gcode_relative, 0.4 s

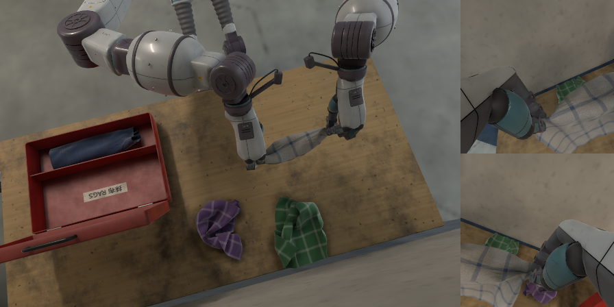R 918 -70 1136, 2 10 -100, 98 -21 0, 0, tips 21 50 154, 29 68 155, 6 63 155. L 916 155 1135, 1 -10 -99, -100 -4 -1, 0, tips 22 -47 154, 31 -63 155, 6 -62 154. Base. Camera 1165 -187 2020, -29 6 -96, 30 95 -4

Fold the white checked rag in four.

T1 G91 G1 X0.0 Y0.0 Z0.0 A0.0 B0.0 C0.0 S0.1
